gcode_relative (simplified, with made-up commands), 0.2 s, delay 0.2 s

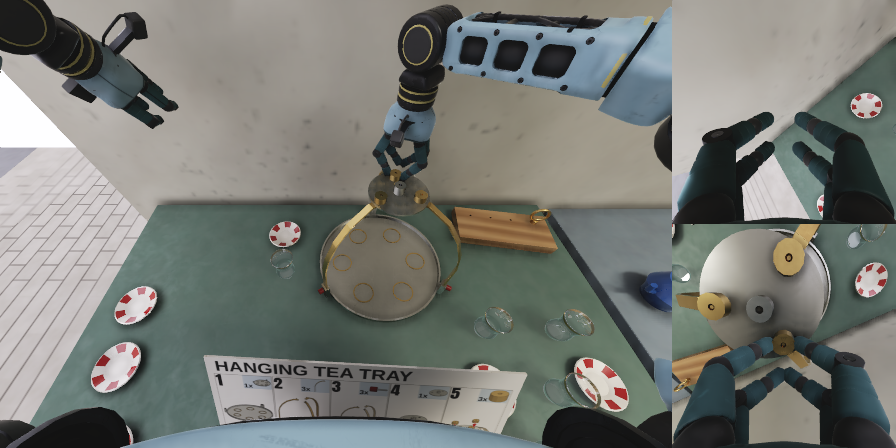R 539 -129 298, 0 0 -100, 44 90 0, 17, tips 18 -17 130, 19 16 130, -19 5 126, -19 -5 127. L 580 327 409, 64 0 -77, -54 -71 -45, 21, tips 19 18 131, 19 -18 131, -19 -18 131, -19 18 131. Base. Head 0 52. Camera 130 1 634, 61 0 -79, 0 -100 0

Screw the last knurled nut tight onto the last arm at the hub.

T1 G91 G1 X-0.9 Y-0.8 Z0.0 A0.0 B-0.1 C-4.5 S1.7
T1 M100 (thumb) 0.2 -0.9 0.5
T1 M100 (index) 0.0 1.1 0.6
T1 M100 (middle) 0.0 2.2 1.8
T1 M100 (ring) 0.0 -2.1 1.7
T2 G91 G1 X0.0 Y0.0 Z0.0 A0.0 B0.0 C0.0 S20.7
